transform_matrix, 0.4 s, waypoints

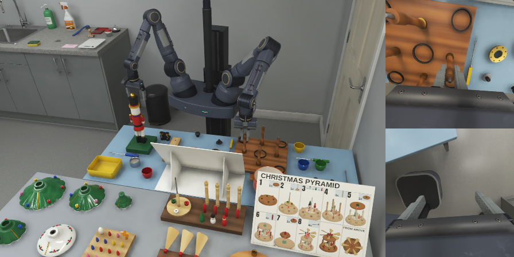R 271 -379 891, 0 0 -100, 0 -100 0, 110. L 398 397 869, 0 0 -100, 22 -98 0, 17. Base. Camera 1704 822 1902, -71 -40 -58, -45 89 -6
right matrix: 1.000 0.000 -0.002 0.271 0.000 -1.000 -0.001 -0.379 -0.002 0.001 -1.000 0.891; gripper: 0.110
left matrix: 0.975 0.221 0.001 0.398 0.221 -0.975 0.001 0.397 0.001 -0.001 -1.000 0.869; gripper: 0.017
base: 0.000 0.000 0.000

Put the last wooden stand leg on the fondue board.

right matrix: 1.000 0.000 -0.001 0.271 0.000 -1.000 -0.001 -0.380 -0.001 0.001 -1.000 0.891
left matrix: 0.993 0.118 0.000 0.398 0.118 -0.993 0.001 0.397 0.000 -0.001 -1.000 0.866; gripper: 0.032
